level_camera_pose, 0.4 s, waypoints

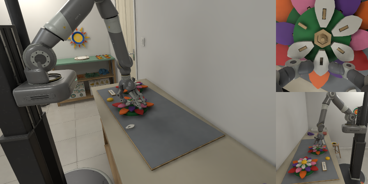R -80 488 950, 4 100 0, 86 -3 -51, 26, tips 0 -27 158, 30 111 168, 0 22 160, -30 111 168. Base. Camera 563, -1 39 92, 100 3 0
R480622488504600500586497449026t500500500i500500500m500500500r500500500 B500500500

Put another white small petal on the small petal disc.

R480623488504600500586497449011t500502499m500497499
